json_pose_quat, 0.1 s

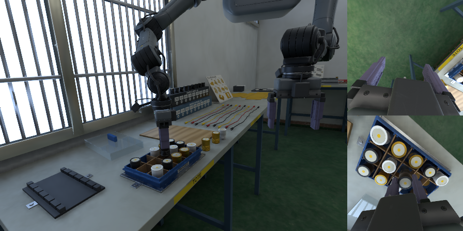R 439 -347 86, 0 1 -100, 91 42 0, 34. L 463 33 171, 0 0 -100, 0 -100 0, 94. Base. Camera 1025 -135 332, -93 -27 -24, -27 96 -6
{"right": {"position": [0.439, -0.347, 0.086], "rotation": [0.002, -0.537, -0.844, -0.002], "gripper": 0.034}, "left": {"position": [0.463, 0.033, 0.171], "rotation": [0.000, -1.000, 0.000, 0.000], "gripper": 0.094}, "base": [0.000, 0.000, 0.000]}

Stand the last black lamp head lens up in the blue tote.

{"right": {"position": [0.439, -0.347, 0.062], "rotation": [0.001, -0.536, -0.844, -0.003], "gripper": 0.000}}
